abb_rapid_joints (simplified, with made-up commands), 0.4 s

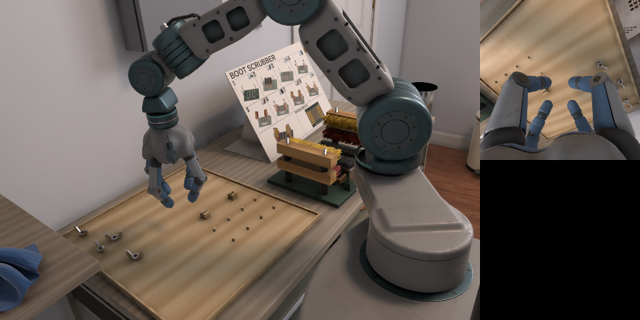R joints 54 -80 29 94 2 58 15, 534 43 134, -1 -2 -100, 99 16 -1, 49, tips 0 -34 157, 34 0 158, 0 34 157, -34 0 157. Torso joints 579. Base. Camera -45 499 584, 58 -67 -47, -78 -62 -8
MoveAbsJ [53.5,-79.6,29.2,94.0,1.8,57.8,15.4], v10, fine, tool0;
g_MoveTo 49.5;
Set_thumb [0.0,-34.5,157.2];
Set_index [34.3,0.0,157.6];
Set_middle [0.0,34.0,157.4];
Set_ring [-34.3,0.0,157.3];
Set_torso [579.1];
Set_base [0.0,0.0,0.0];

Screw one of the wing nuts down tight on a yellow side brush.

MoveAbsJ [43.3,-76.0,40.0,81.4,0.6,58.7,7.4], v300, fine, tool0;
g_MoveTo 50.2;
Set_thumb [0.0,-34.7,157.3];
Set_index [34.9,0.0,157.7];
Set_middle [0.0,34.6,157.6];
Set_ring [-34.8,0.0,157.5];
